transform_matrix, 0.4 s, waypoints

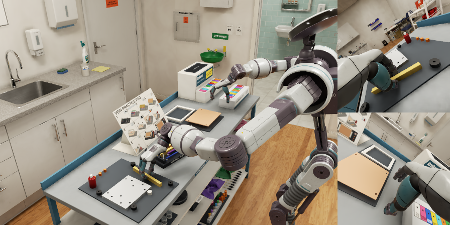R 632 -272 131, 0 0 -100, 100 -1 0, 100, tips 22 -2 153, 30 119 155, 6 119 154. L 671 611 37, 5 22 -97, -21 -95 -22, 16, tips 21 -40 153, 34 -76 155, 9 -77 155. Base. Camera -117 1633 1023, 48 -76 -44, -85 -52 -3
right matrix: 0.009 1.000 -0.003 0.632 1.000 -0.009 -0.002 -0.272 -0.002 -0.003 -1.000 0.131; gripper: 0.100; thumb: 0.022 -0.002 0.153; index: 0.030 0.119 0.155; middle: 0.006 0.119 0.154
left matrix: 0.977 -0.208 0.046 0.671 -0.213 -0.952 0.219 0.611 -0.002 -0.224 -0.975 0.037; gripper: 0.016; thumb: 0.021 -0.040 0.153; index: 0.034 -0.076 0.155; middle: 0.009 -0.077 0.155
base: 0.000 0.000 0.000

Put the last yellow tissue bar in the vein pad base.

right middle: 0.006 0.118 0.154
left gripper: 0.000; thumb: 0.021 -0.042 0.153; index: 0.034 -0.070 0.154; middle: 0.009 -0.071 0.155
